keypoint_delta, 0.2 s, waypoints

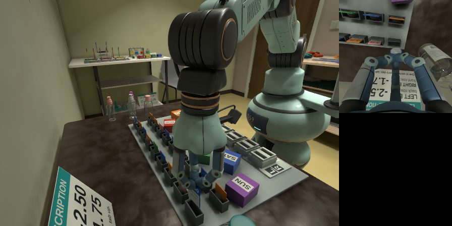R 43 255 255, -1 100 -1, 3 -1 -100, 0, tips 0 -7 146, 6 3 146, -8 5 147. Base. Camera 376, -1 40 92, 100 3 0

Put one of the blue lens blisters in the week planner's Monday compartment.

R520490519507500501493500503t500508496i489494493m514492492 B499500500
